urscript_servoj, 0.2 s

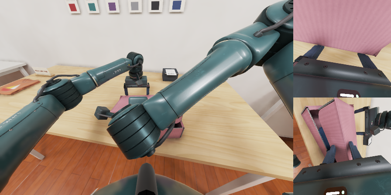R joints 118 5 -98 130 -112 95 35, 357 22 921, 75 2 -66, 66 2 75, 43. L joints 86 9 -77 58 -100 99 -130, 572 54 840, 0 1 -100, -4 100 1, 106. Torso joints 246. Base. Head 0 38. Camera 115 0 1187, 79 0 -62, 0 -100 0
servoj([2.0627, 0.0825, -1.7172, 2.2750, -1.9613, 1.6520, 0.6075]) # right
rq_move(156) # right
servoj([1.5096, 0.1628, -1.3483, 1.0190, -1.7379, 1.7245, -2.2682]) # left
rq_move(8) # left
set_torso([0.246])
set_base([0.000, 0.000, 0.0000])
set_head([-0.0005, 0.6630])

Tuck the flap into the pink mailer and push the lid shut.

servoj([2.0468, 0.0707, -1.7404, 2.2713, -1.9826, 1.6502, 0.6225]) # right
rq_move(161) # right
servoj([1.5089, 0.1621, -1.3478, 1.0174, -1.7342, 1.7280, -2.2689]) # left
set_base([0.000, 0.000, -0.0001])
set_head([-0.0005, 0.6657])
